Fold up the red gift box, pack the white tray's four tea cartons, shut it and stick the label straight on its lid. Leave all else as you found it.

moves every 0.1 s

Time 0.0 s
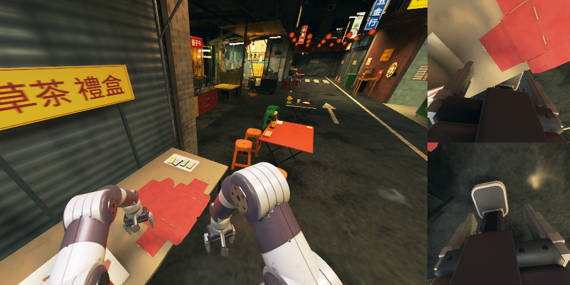C530 R512674330500600500595500531094e527555299 L412690354500600500595500532094e429584307 E482530

R500499499 L500499499
B501498502
B503492508
B505484515
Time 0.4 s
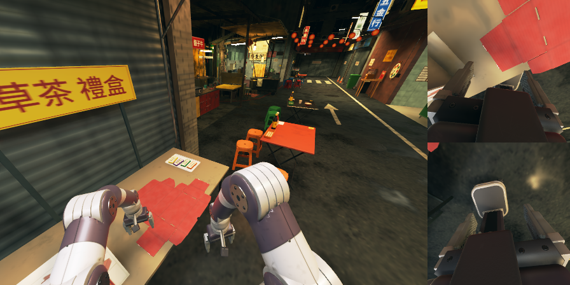C529 R512674330501600500595499531094e527555299 L413690354500600500595500532094e430584308 E482530

B508476522
B512468530
B515460537
B517454543
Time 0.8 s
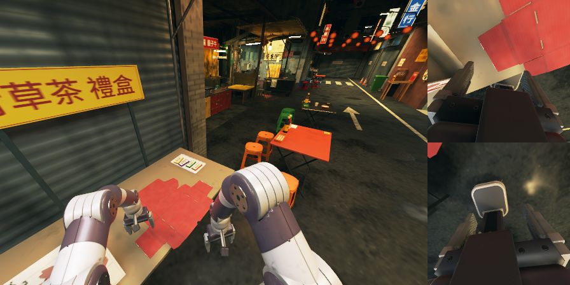C529 R512674330500600500595500531094e526555298 L413690354500600500595500532094e429584307 E482530

R502500500 B519450548
B521445553
B523440557
B524438559
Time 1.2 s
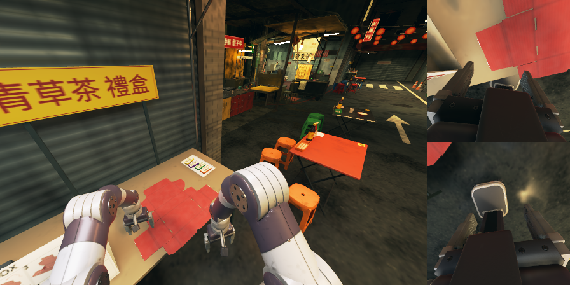C529 R512674330500600500595500531094e525555297 L412690354500600500595500532094e428584307 E482530

B525437561
B526434564
B525435562
B525436561
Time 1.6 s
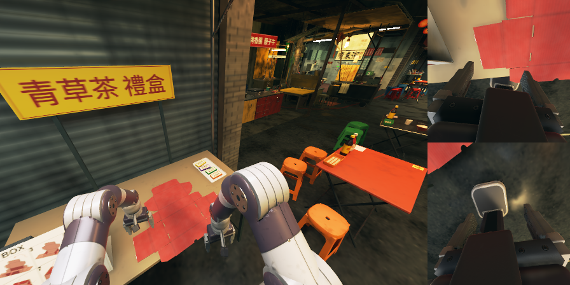C530 R512674330500600500595500531094e524555296 L412690354500600500595500532094e427584307 E482530

B524439559
B523441557
B521444553
B519449548
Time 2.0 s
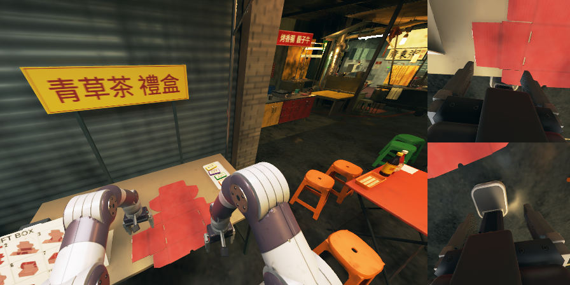C530 R512674329500600500595500531094e525555296 L412690354500600500595500532094e427584306 E482530

B517455542
B514461537
B511469529
B509477522
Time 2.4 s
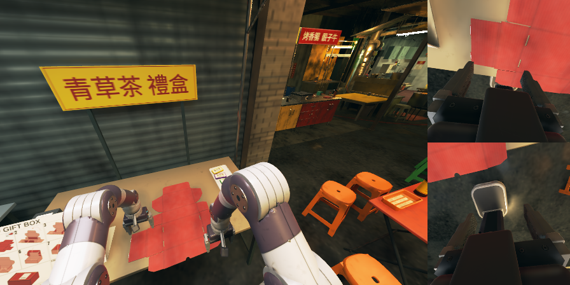C530 R511674329500600500595500531094e525555297 L412690353500600500595500532094e427584306 E482530

B506485515
B502492508
hold
hold
